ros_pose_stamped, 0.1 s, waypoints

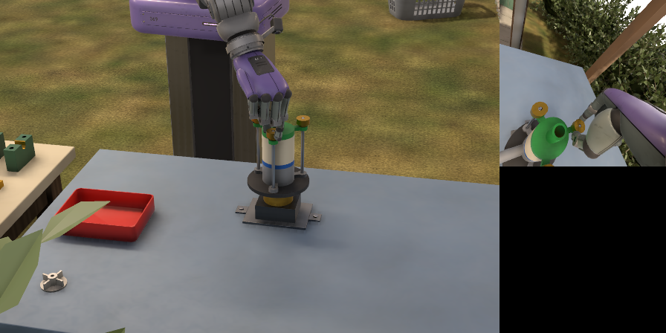R 605 408 1001, 0 -1 -100, 63 77 -1, 4, tips 15 31 121, 15 66 123, 7 33 80, -9 30 73, -17 30 63. Base. Camera 1735 777 1561, -83 -30 -47, -33 94 -2
pose: {position: {x: 0.6055, y: 0.4083, z: 1.0011}, orientation: {x: 0.337, y: 0.942, z: -0.003, w: 0.000}}
gripper: {position: 0.0039}
thumb: {thumb_x: 0.0154, thumb_y: 0.0306, thumb_z: 0.1213}
index: {index_x: 0.0152, index_y: 0.0658, index_z: 0.1227}
middle: {middle_x: 0.0067, middle_y: 0.0331, middle_z: 0.0798}
ring: {ring_x: -0.0085, ring_y: 0.0296, ring_z: 0.0726}
little: {little_x: -0.0167, little_y: 0.0300, little_z: 0.0631}
base: {forward: 0.0000, left: 0.0000, turn_left: 0.000}

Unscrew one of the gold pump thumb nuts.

pose: {position: {x: 0.6054, y: 0.4084, z: 1.0010}, orientation: {x: -0.119, y: 0.993, z: -0.001, w: -0.002}}
gripper: {position: 0.0000}
thumb: {thumb_x: 0.0164, thumb_y: 0.0446, thumb_z: 0.1173}
index: {index_x: 0.0172, index_y: 0.0509, index_z: 0.1197}
middle: {middle_x: 0.0068, middle_y: 0.0316, middle_z: 0.0735}
ring: {ring_x: -0.0084, ring_y: 0.0280, ring_z: 0.0665}
little: {little_x: -0.0163, little_y: 0.0306, little_z: 0.0587}
base: {forward: 0.0001, left: -0.0001, turn_left: 0.000}
